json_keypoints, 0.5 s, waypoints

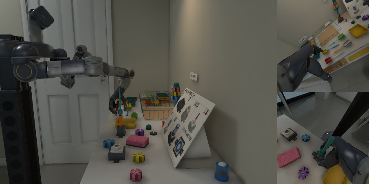R 493 -46 903, 29 -32 -90, -95 -23 -22, 40, tips 15 19 124, 24 74 125, 6 75 126, -9 40 66, -21 39 59. L 292 407 1070, 0 0 -100, -100 0 0, 96, tips 15 12 123, 21 -106 124, 4 -106 125, -13 -107 122, -28 -104 102. Base. Camera 572 -1153 1204, 3 98 -17, 100 -3 -2
{"right": {"points": [458.6, -7.4, 1011.3, 521.4, -39.3, 909.5, 464.3, -53.3, 896.5], "thumb": [15.2, 19.3, 124.3], "index": [23.9, 74.2, 125.3], "middle": [6.4, 74.8, 125.7], "ring": [-9.5, 40.0, 66.0], "little": [-21.0, 38.7, 59.2]}, "left": {"points": [292.1, 407.1, 1189.6, 233.9, 406.7, 1069.7, 349.9, 406.7, 1069.5], "thumb": [15.0, 12.0, 123.1], "index": [21.1, -105.6, 124.2], "middle": [4.0, -106.2, 125.3], "ring": [-12.6, -106.9, 121.5], "little": [-28.1, -104.4, 102.2]}, "base": [0.0, 0.0, 0.000]}

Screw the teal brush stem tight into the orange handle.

{"right": {"points": [441.8, -35.2, 1012.1, 510.9, -26.0, 909.9, 472.4, -70.3, 897.5], "thumb": [15.3, 19.2, 124.3], "index": [23.8, 73.7, 125.3], "ring": [-9.6, 40.2, 65.4], "little": [-20.8, 38.7, 59.3]}, "left": {"points": [291.3, 406.9, 1190.6, 233.3, 406.6, 1070.6, 349.3, 406.6, 1070.6]}, "base": [0.0, 0.6, 0.000]}
